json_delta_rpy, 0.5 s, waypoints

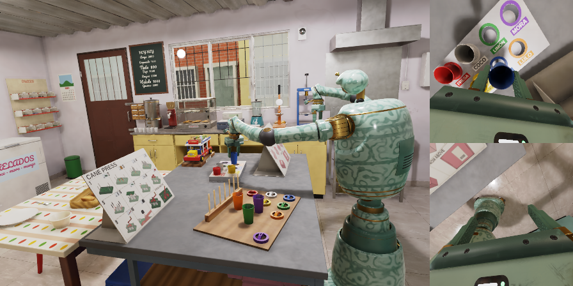R 431 -174 1130, -1 0 -100, 26 -97 0, 110. L 646 397 985, 21 -8 -97, -26 -97 2, 47. Base. Camera -568 1411 1413, 79 -57 -21, -60 -80 -7

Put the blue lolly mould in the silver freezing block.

{"right": {"position": {"x": 0.1, "y": -0.1, "z": -0.2}}, "left": {"position": {"x": 1.9, "y": 1.4, "z": -31.2}, "grip": 0.40}, "base": {"forward": -0.1, "left": 0.1, "turn_left": 0.0}}
